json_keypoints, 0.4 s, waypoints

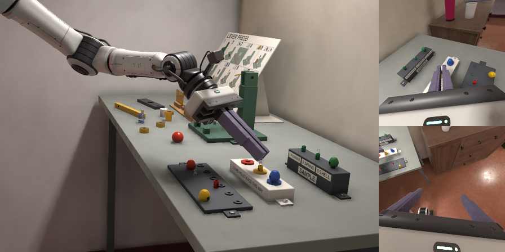R 285 -359 319, 43 -3 -90, -16 -99 -4, 128. L 666 100 65, 67 -47 -57, -58 -82 0, 5. Base. Camera 530 -786 325, -1 97 -24, 100 2 6
{"right": {"points": [232.5, -355.1, 426.9, 296.1, -286.1, 321.7, 273.0, -432.1, 316.0]}, "left": {"points": [585.2, 156.5, 133.7, 658.5, 89.8, 65.0, 672.9, 110.3, 65.0]}, "base": [0.0, 0.0, 0.000]}

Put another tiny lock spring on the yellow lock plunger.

{"left": {"points": [586.8, 158.1, 129.6, 658.5, 89.8, 60.6, 673.7, 111.1, 60.3]}, "base": [-0.2, 0.0, 0.000]}
